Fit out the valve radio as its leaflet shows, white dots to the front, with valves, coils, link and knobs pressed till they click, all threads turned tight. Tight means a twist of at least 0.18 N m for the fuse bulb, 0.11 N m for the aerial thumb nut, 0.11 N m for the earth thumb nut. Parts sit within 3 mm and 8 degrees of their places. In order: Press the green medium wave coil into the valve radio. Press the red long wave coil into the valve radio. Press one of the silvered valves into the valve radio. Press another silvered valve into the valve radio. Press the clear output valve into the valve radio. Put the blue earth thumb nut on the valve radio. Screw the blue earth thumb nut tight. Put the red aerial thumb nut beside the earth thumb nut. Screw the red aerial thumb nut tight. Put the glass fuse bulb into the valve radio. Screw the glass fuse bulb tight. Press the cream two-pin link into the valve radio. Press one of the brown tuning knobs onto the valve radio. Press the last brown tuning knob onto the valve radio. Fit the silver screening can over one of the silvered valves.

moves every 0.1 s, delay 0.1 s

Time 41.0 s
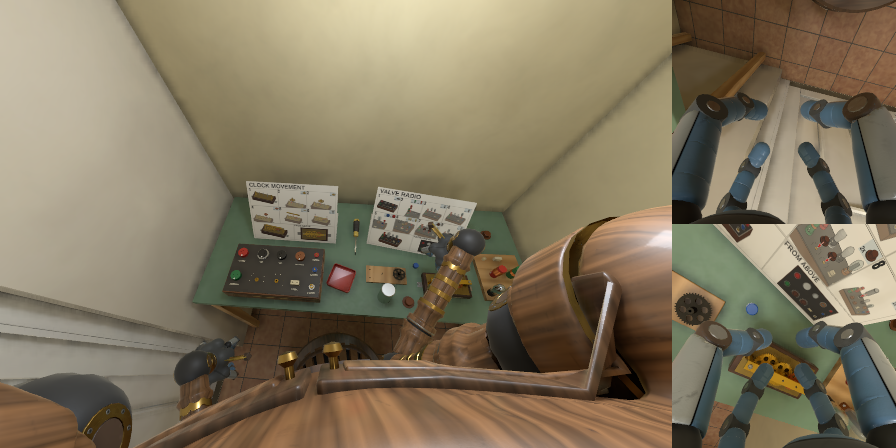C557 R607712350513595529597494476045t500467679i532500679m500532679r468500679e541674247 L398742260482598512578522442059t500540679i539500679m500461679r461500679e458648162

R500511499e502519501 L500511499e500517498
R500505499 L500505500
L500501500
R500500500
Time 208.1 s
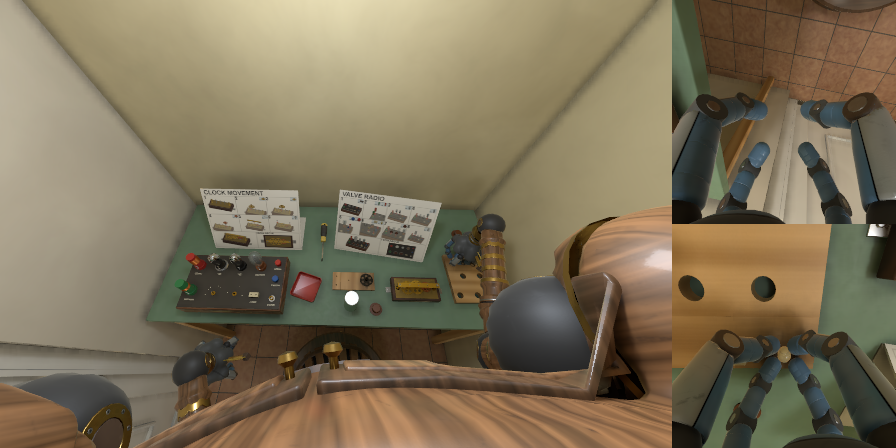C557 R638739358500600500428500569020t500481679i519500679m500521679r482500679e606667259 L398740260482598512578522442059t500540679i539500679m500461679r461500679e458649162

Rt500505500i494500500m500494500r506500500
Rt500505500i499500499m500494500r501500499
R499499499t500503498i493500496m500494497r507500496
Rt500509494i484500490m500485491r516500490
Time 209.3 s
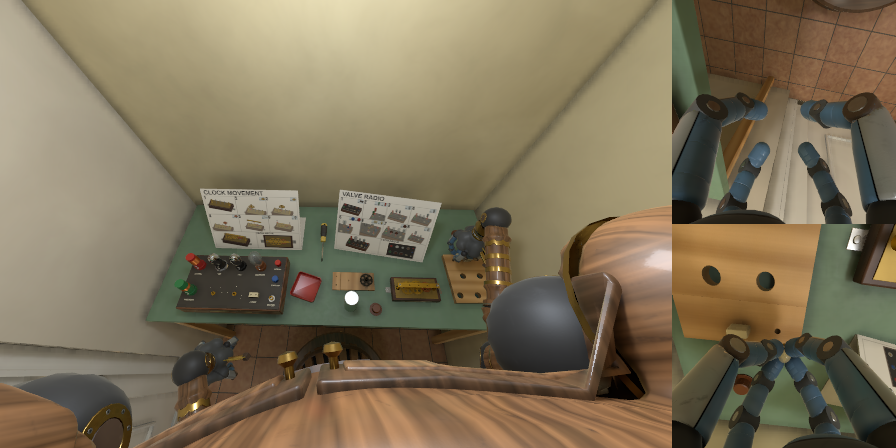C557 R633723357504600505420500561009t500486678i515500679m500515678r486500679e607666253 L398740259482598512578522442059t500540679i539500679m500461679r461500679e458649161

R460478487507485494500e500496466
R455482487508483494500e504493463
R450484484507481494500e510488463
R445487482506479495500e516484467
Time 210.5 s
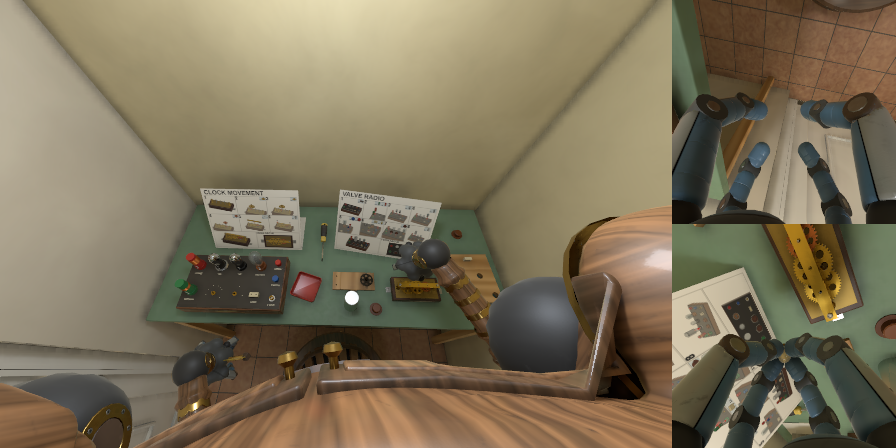C557 R567706336503595530405512471009t500486678i515500679m500515678r486500679e622654230 L398740260482598512578522442059t500540679i539500679m500461679r461500679e458649162

R444503480499473499500
R444503480499473500500
R445503481499473500500
R445504481500473500500e495508533
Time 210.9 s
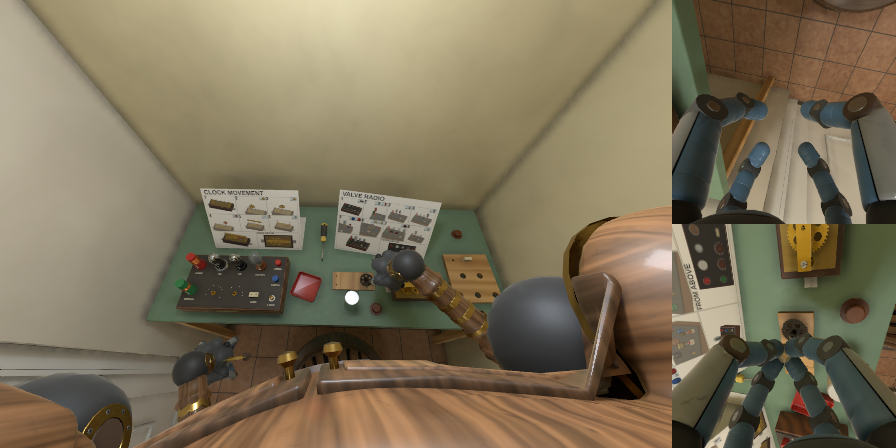C557 R542707327494596528424514436009t500486678i515500679m500515678r486500679e625655241 L398740260482598512578522442059t500540679i539500679m500461679r461500679e458649162

R444503482501474500500e489510534
R444502484501474500500e481514533
R443501485501475500500e474516531
R443501486501475500500e467518526
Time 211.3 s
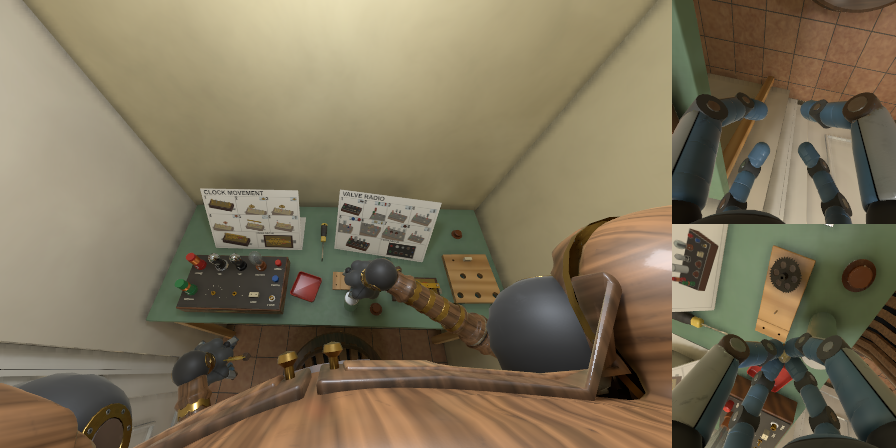C557 R518708319485596524456515411009t500486678i515500679m500515678r486500679e619660256 L398740260482598512578522442059t500540679i539500679m500461679r461500679e458649162

R442500488501475499500e457521518
R442499490501476498500
R444498492500478497500
R448497494498481495500
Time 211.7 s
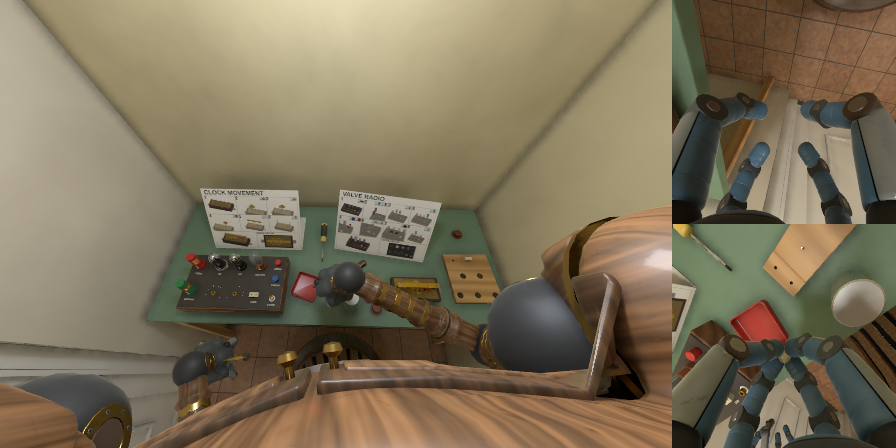C557 R492709314479596519492517402009t500486678i515500679m500515678r486500679e601669265 L398741260482598512578522442059t500540679i539500679m500461679r461500679e458649162

R451497496497483494500
R455497497497485493500
R457497498497486492500
R462496498497488492500
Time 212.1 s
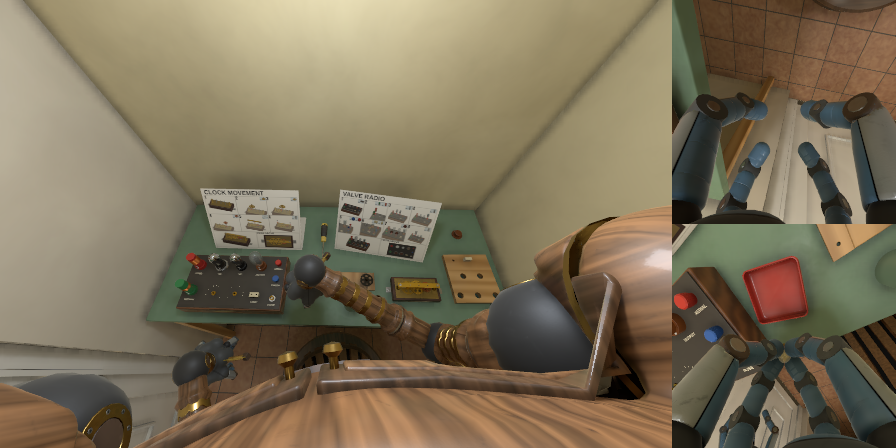C557 R471708311484598509521512403009t500486678i515500679m500515678r486500679e571676265 L398741260482598512578522442059t500540679i539500679m500461679r461500679e458649162

R474497498498492494500
R486498498500496497500
R491499499500497499500
R492499500500497499500
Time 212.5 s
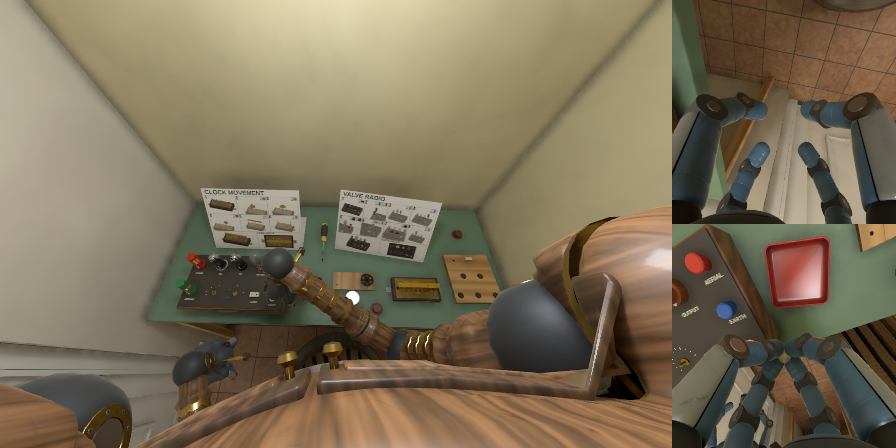C557 R459707311492600504535506406009t500486678i515500679m500515678r486500679e549677262 L399741260482598512578522442059t500540679i539500679m500461679r461500679e459649162

R491499500500497499500
R489499499499497499500
R490499499499497498500
R490499499500498498500
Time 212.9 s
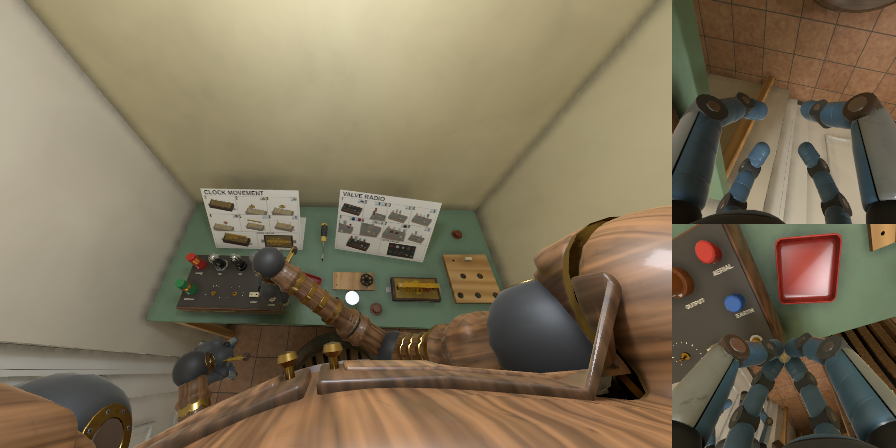C557 R454707310494600502539505408009t500486678i515500679m500515678r486500679e542676260 L398741260482598512578522442059t500540679i539500679m500461679r461500679e459649162

R491498500500498499500
R490497502500497499500e479496490
R490498500500497498500e473494481
R483502495499495498500e470492483
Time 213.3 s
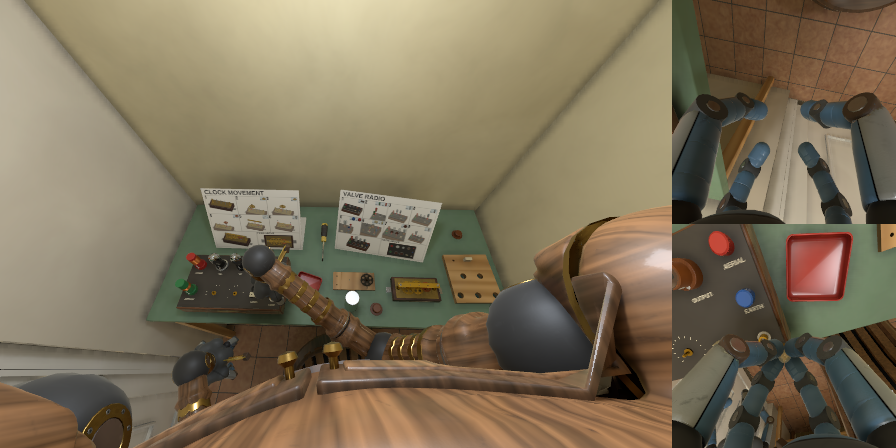C557 R450706311496600502543503410009t500486678i515500679m500515678r486500679e534674258 L398741260482598512578522442059t500540679i539500679m500461679r461500679e459649162

R472504495499492498500e468490494
R475505498500493498500e477492503
R489507500e494498506
R500508500e505502506
